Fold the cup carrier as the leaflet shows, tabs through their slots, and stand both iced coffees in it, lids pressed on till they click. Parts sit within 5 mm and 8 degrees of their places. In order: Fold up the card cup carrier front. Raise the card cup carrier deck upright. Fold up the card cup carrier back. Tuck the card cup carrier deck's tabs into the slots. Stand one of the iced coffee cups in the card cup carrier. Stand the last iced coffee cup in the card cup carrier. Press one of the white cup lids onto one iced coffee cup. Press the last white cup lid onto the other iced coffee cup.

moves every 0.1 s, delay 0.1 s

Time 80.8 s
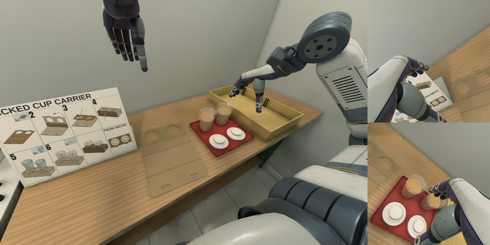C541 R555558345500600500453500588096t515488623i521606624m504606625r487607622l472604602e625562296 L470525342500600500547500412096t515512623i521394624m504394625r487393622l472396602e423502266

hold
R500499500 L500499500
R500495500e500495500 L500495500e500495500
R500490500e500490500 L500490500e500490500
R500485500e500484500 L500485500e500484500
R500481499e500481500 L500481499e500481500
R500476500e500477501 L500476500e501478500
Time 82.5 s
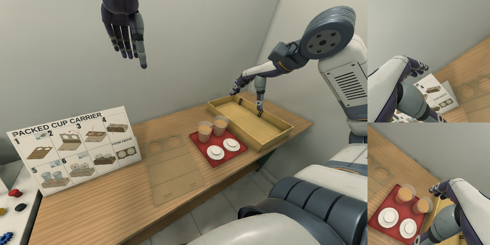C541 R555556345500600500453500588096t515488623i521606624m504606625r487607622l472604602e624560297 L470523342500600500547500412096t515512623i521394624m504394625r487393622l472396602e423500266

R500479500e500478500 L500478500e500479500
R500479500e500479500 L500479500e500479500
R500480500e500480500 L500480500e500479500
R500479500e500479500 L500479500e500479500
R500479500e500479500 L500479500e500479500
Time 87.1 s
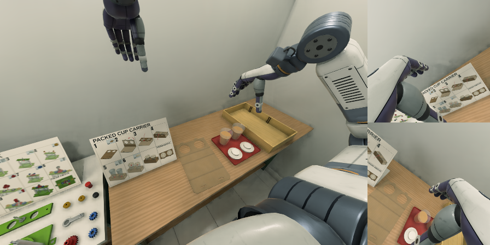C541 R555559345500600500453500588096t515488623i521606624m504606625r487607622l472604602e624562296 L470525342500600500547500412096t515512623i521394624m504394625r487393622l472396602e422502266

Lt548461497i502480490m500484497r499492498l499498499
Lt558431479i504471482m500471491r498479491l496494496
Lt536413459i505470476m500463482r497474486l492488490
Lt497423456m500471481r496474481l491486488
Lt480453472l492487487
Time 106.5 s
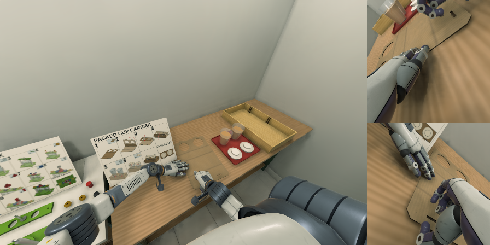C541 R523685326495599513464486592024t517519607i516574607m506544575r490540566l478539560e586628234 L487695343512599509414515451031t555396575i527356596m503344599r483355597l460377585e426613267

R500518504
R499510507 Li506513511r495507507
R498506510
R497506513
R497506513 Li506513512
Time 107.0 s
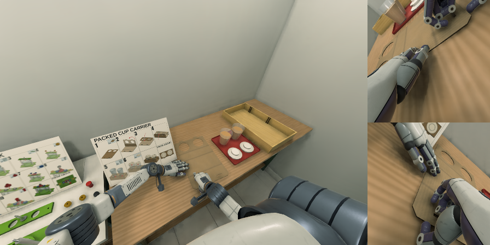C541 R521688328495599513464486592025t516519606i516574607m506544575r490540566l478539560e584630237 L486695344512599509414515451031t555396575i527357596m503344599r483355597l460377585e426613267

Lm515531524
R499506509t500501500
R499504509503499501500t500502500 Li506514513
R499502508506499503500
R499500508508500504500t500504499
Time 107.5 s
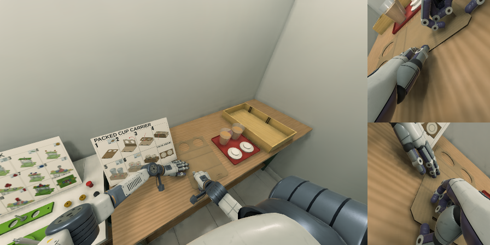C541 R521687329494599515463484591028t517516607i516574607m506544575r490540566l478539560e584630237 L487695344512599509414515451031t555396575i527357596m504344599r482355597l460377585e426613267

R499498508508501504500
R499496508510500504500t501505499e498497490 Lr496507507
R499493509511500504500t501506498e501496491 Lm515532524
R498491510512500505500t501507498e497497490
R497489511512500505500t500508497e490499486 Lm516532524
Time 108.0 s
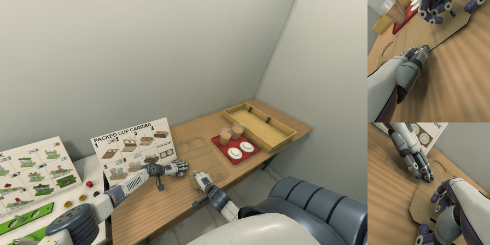C541 R521685329488595530465468588028t518516607i516574607m506544575r490540566l478539560e583628230 L486695344512599509414515451031t555396575i527357597m504345599r482355597l460377585e425613267

R496487513512500506500t499508497 Lm516531524r497507507
R495487514511500505500t499509497
R495491514508500504500t499509497 Lr498507507
R496497514t499509497
Rt500509497 Lm515532524
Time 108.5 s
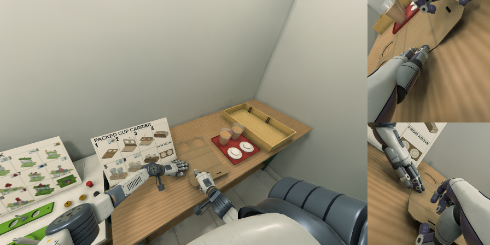C541 R520680331483589543466454582026t517518606i516574607m506544575r490540566l478539560e579627225 L486695344511599509414514450031t555396575i527357597m504344599r481355597l460377585e425613268

Rt500509497
hold
R495498516 Lr499507507
R494493519501501501500t500508497
R492488526499501500500t501508497
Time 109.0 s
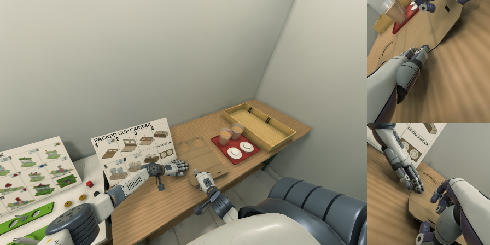C541 R520678331483589542466454582025t517519606i516574607m506544575r490540566l478539560e580627225 L486695344511599509414514450031t555396575i526357597m505345599r481355598l460377585e425613268

R489484533496501499500 Li507513513
R487486539491500497500
R486493539486500495500t501503500 Lr500507507
R489492531484500494500t501502501 Li505515514
R493494523486500494500t501501501
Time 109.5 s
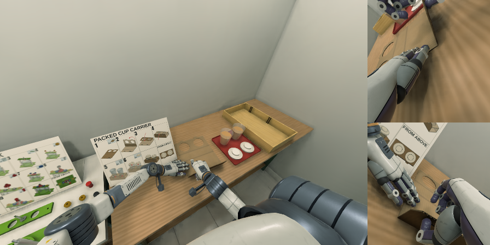C541 R516672342489596527464471589021t519523605i516574607m506544575r490540566l478539560e586632246 L487695343512599509414515451031t555396575i529356597m507345599r483355597l460377585e426613266

R495497515491500496500t500501501 Lm511532524
R497499510t499501500 Li503516514m511532524
Rt498501500 Lm510532524r498506507
R500500504499500500500t499501500 Li503515513
Rt499501500 Li503512511m510531524r497506507
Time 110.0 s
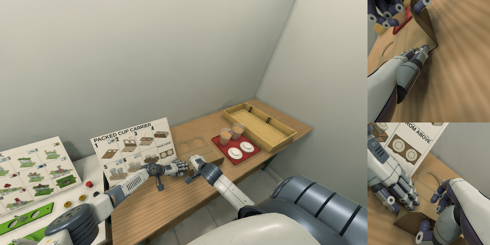C541 R515671346492598520464479591023t518521606i516574607m506544575r490540566l478539560e585634255 L487695343512599509414515451030t555396575i528357598m506345600r483355598l460377585e426613267

Li503513512m510531524r497505506
Rt499501499 Li503513512m510531524
R501500504 Li503513512m510531524
R502496502499500500500t499501499 L500529488m509531524
R503490502497500499500 L499528489r498506506
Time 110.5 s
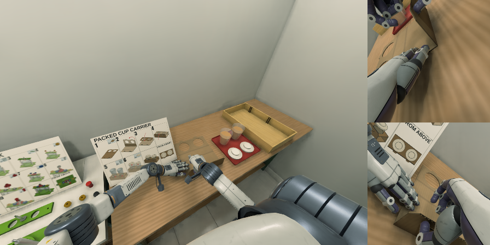C541 R515670345493598519464480591024t518520607i516574607m506544575r490540566l478539560e585633255 L487695343512599509414515451031t555396575i527357597m506345599r482355598l460377585e425613267

R504483506494500498500 L499528490r498506505
R504479517492500497500 L498528492
R503485536493500497500 L498529493m509531524
R501496551494500497500t500499500 L497529494
R496505558495500498500 L497529495i502513512m508531524r498506506
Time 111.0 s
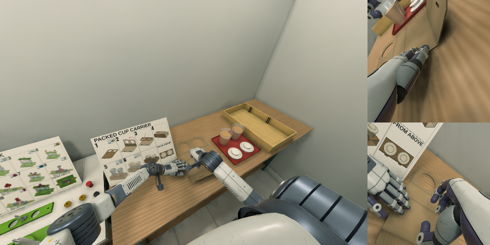C541 R516663356497599510463490592024t517520606i516574607m506544575r490540566l478539560e584633272 L486695345512599509413515453031t555396575i529357597m507345599r483356598l460377585e427614268

R490509559496500499500 L497528495m507531524
R484512557497500500500t499500500 L497528495i500513512m505531524
R481514556498500500500 Li499513511
R479515555498500499500
R478516555 Li498512511m504530524r497505505
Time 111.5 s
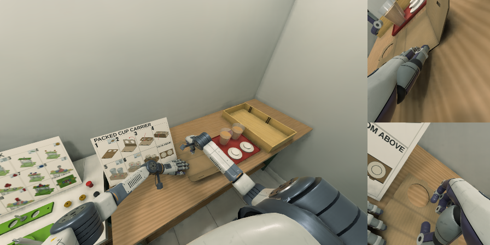C541 R508668382498600504463496593024t516520606i516574607m506544575r490540566l478539560e569632295 L486695346512599509412515454030t555396575i530357597m508345600r483356598l460377585e428613268

R478516555499500500500 Li497514512m503530524
R479518553499500500500
R480522551 Li496514513m502530524
R482528544499500500500 Li495513512m502530524
R489536529 Li495513513m501530524
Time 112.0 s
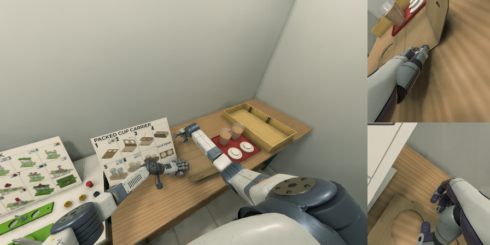C541 R498676406499600502463498593024t516520606i516574607m506544575r490540566l478539560e550624314 L486695346512599509412515455030t555396575i529357597m507345600r482356598l460377585e428613268

R495540514 Lm501530524
R499535505 Li495513513m501530524r498504505
R500523504 Li495512512
R501515503 Lm501530524r499505506
R500512503 Lr500504505
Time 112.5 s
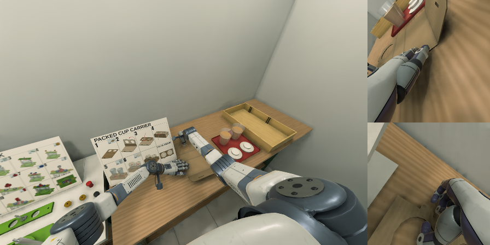C541 R497688409499600502463498593024t516520606i516574607m506544575r490540566l478539560e544621316 L486695345512599510412515455031t555396575i527356597m505345600r481356598l460377585e428614268

hold
Lr500504504
Li497512511r501504504
Rt501499501 Lr501503503
Rt501500501i500499501 Lr502503504
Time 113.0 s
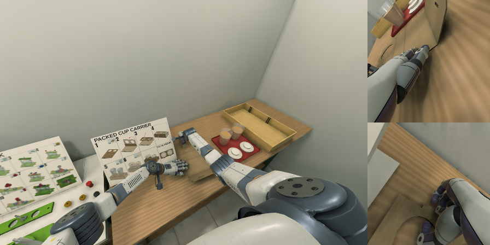C541 R497689409499600502463497593024t516520606i516574607m506544575r490540566l478539560e544621317 L486695345512599510412515455031t555396575i527357597m505345600r481355598l460377585e428614268

R500507504t502511501i502488501 Lm501529524r502504504
R500509504i501488500 Lr502505505
Ri501488500 Lr502506506
Rt500502501i500495500 Lr503504504
R500510504t500498499i501496498m500500499r500500499l501500499 Li497512512
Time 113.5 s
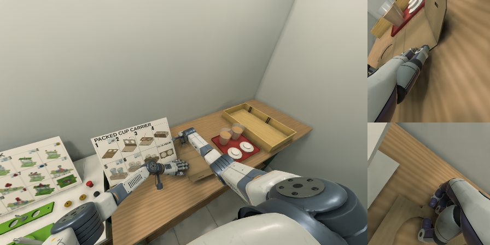C541 R496689410499600503463497593012t517526607i518563609m506544574r490540566l478539560e543621317 L486695346512599509412515455031t555396575i526356597m504345599r481355598l460377585e428614269

Rt501506496i502490494m500500497r500500497l501500497
R501509503500500500500t501514494i503485491 Lm501530524
R501506502501500500500t501516494i503484491m500500497r500500497l501500497 Li497513512r503504505
R501501503504500502500t502518492i504480489m500500497r500500497l501500497
R501495502508500503500t502517492m500500497r500500497 Lr504504505
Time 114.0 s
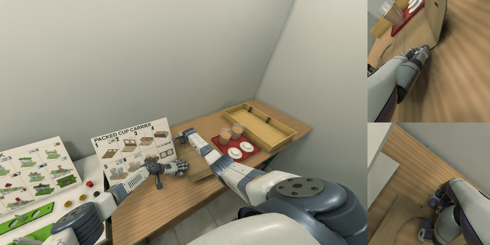C541 R497688409498600505463495593011t517527607i518564609m506544570r490540562l479539556e545622316 L486695345512599509412515455031t555396575i527357597m505345600r482355598l460377585e428614268

R501487501512500505500m500500497r500500497l500500498 Lm501530524
R502482500515500506500m500500497r500500497l500500498 Lr503504504
R502480498516500507500 Lm500530524
R503480496517500507500i504479487m500500497r499501498l500501498
R503480495517500507500
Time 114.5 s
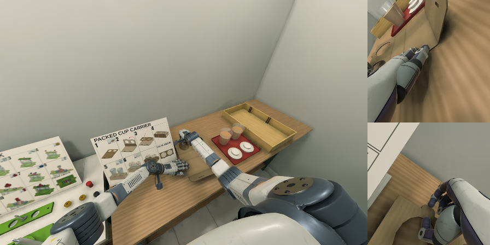C541 R497678408488595530465468588011t517527608i518563609m506544566r490540558l479539553e553630303 L486695345512599509412515455031t555396575i527357597m505345600r482355598l460377585e428614268

R504480493517500507500 Li496513512m499530524
R505480492517500507500m500501498r500501499l500501499
R505481491517500507500
R506482489516500507500 Li495512512
R506483488516500507500r500501499l500501499
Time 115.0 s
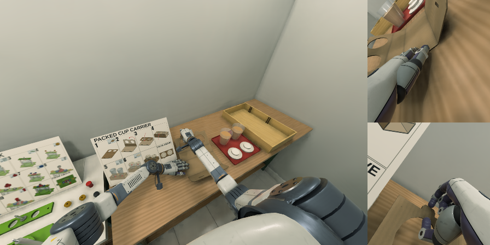C541 R499666404478580556470440574012t517527608i517563609m506545563r490542557l478541551e556637288 L486695345512599509412515456031t555396575i527357597m505345600r482355598l460377585e428614268

R506487489514500506500
R505492492511500505500
R503497496507500503500 Lm499530524
L497528495
Lr503503504
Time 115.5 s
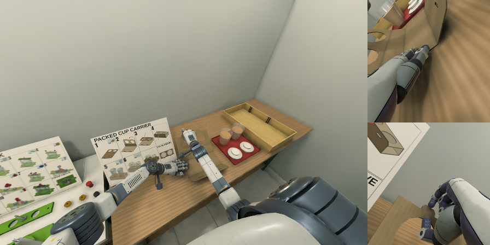C541 R501660399473567569475426562012t517527608i517563609m506545563r490542556l478542551e555640279 L486695345512599509412515456031t555396575i526356597m504345600r482355597l460377585e428614268

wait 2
Rt501513494i503485491 Li496512511r503503503
Rt500504498i501495498
Rt500499500i500501500 Li496513511
Rt500496500i500503500
Rt499494500i499507499m500500501 Li497513512
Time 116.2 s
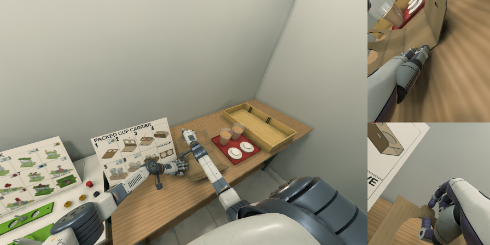C541 R501660399473567569475426562012t517527608i518563609m506545563r490542556l478542551e555640278 L486695345512599509412515456031t555396575i526357596m504345600r483355597l460377585e428614268

Rt498485504i497518502m500499505r500498503l500499501 Li497514513r502503504
Rt498483512i497523514m500498507r500498506l501498505
Rt499477515i499532514m500499507r500499505l500498504 Lr502504504
Rt501475510i501524508m500500506r500500503l501499506 Lr501502502
Rt501483503r500500502 Lr501503502
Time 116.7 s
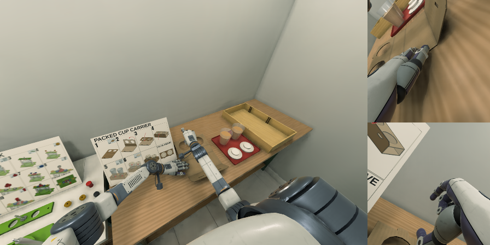C541 R501660399473567569475426562055t515501623i514600624m506543571r490540561l478540555e555640279 L486695345512599509412515456031t555396575i526357597m504345600r483355598l460377585e428614268

Rt500493500r500500502l501500504 Lr501503503
Rt499497499m500500501r500500502l500500502
Rm500500501r500500502 Li497514514r501504505
Rr500500502
Li498513513r501504504
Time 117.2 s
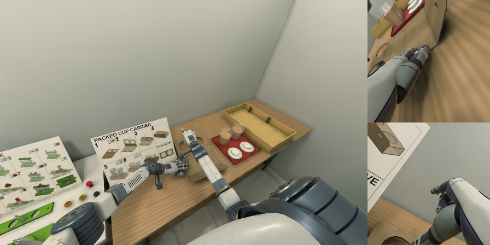C541 R500660399473567569475426562072t515488623i515606624m506543574r490540565l479539559e555640279 L486695345512599509412515456031t555396575i526357597m504345600r483355597l460377585e428614268

hold
Li498513512
hold
R501504505499500500500 Lr501504505
R503505506496500499500 Lm500531524
R506508507493500498500
R510511510488500495500 Lr501504504
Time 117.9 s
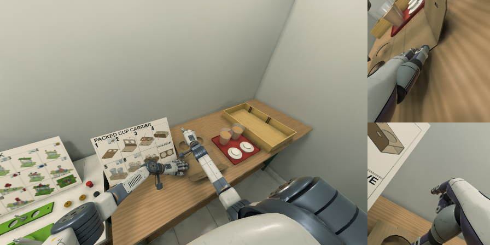C541 R501661400474571566474429566072t515488623i515606624m506544574r490540566l479539559e557639280 L486695345512599509412515456030t555396575i526357597m504345600r483355598l460377585e429614268

R513514511484500494500
R515515513482500493500 Lm501530524
R515517512481500493500 Lr500503504
R516517512481500492500
R515517512481500492500 Lm500529524
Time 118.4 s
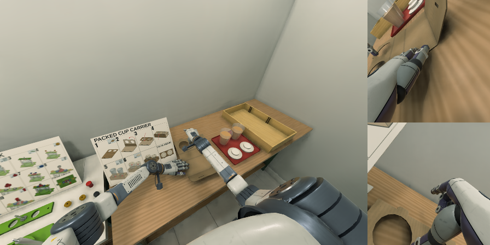C541 R509667403483589543467454583072t515488623i515606624m506544574r490540566l479539559e569633293 L486695345512599509412515456030t555396575i527357597m504345600r483355598l460377585e428614268

R515518512481499493500 Lr500502503
R513518512481500493500 Lr500504504
R511518511481500493500e501481531 Li498513512
R508518510481500493500 Lm500530524r500505505
R507519509481500492500 Lr500504503
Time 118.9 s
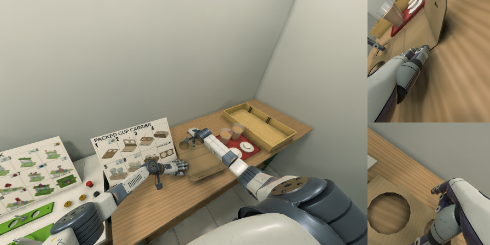C541 R515675405495599513463486592072t515488623i515606624m506544574r490540566l479539559e571624309 L486695345512599509412515456031t555396575i527357597m504345600r483355597l460377585e428614268

R504519507482500493500 Lm500531524
R501516506486500495500
R500512505490500497500 Lr500502503
R500508504495500498500 Li499512512
Lm500530524
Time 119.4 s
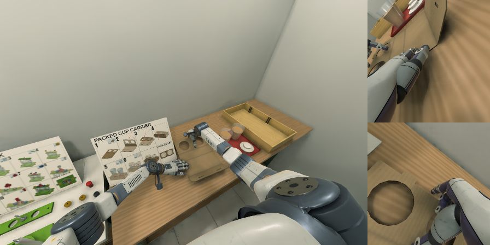C541 R516680405503600492463509592072t515488623i515606624m506544574r490540566l479539559e564619317 L486695345512599509412515456031t555396575i527357597m504345600r483355597l460377585e429614268

Lr500503504
Lm500530524
Lr500504504
Lm500529524r500503503
hold
R500505505 Li498512512r500503504
R500506506
Li499512512
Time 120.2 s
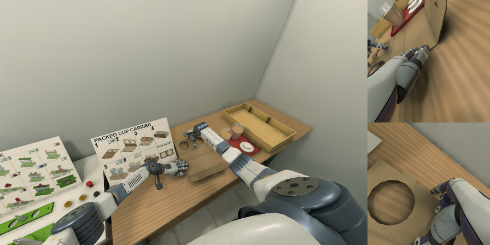C541 R516681405503600492463509592072t515488623i515606624m506544574r490540566l479539559e563619317 L486695345512599509412515456031t555396575i527356596m504344599r483354597l460377585e429614268

Li499513512r499503503
hold
Lr499503502
Li498513512r500504504
Lm500530525
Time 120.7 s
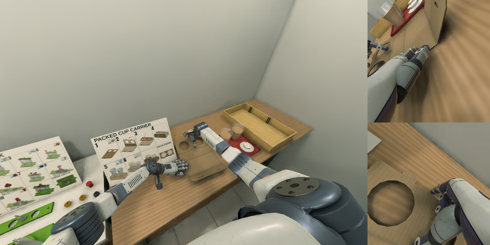C541 R516681405503600492463508592072t515488623i515606624m506544574r490540566l479539559e563619317 L486695345512599509412515456031t555396575i527356596m504344599r482355597l460377585e429614268

Lr500505505
Li499513513
hold
Li499514513
Lm500531525r500504505
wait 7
Lr499504505
hold
hold
hold
Lr500505505
hold
Li498513512
Lr499504504
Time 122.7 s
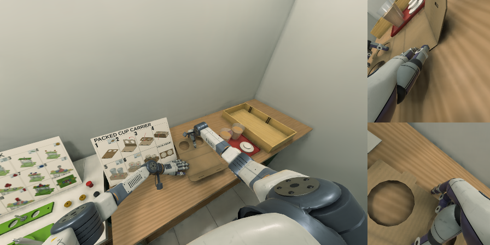C541 R516681405503600492463508592072t515488623i515606624m506544574r490540566l479539559e563619317 L486695345512599509412515456031t555396575i527357597m504345600r482355598l460377585e428614268

hold
hold
Lr500504504
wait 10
Li499512513r500503504
hold
Li499512512
Li499513512
Li498517515r500503503
Li499512511
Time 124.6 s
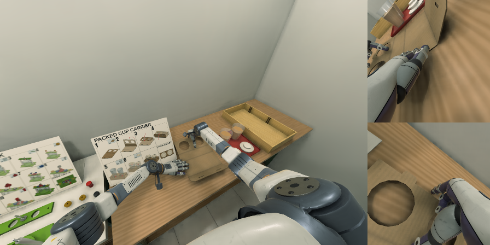C541 R516681406503600492463508592072t515488623i515606624m506544574r490540566l479539559e563619317 L486695345512599509412515456030t555396575i527357598m504345601r482355598l460377585e429614268

Li499511510
Li499511509
Li499511509
hold
Li499511508r500501501
Li499511509
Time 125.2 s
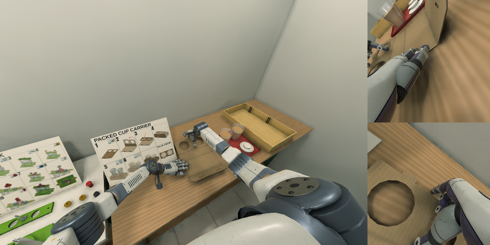C541 R516681405503600492463508592072t515488623i515606624m506544574r490540566l479539559e563619317 L486695345512599509412515456030t555396575i527357597m504345600r482355598l460377585e429614268

Li499510509
R502506500 Li499509509
R504510495
R505507493 Li499509509
R503498496
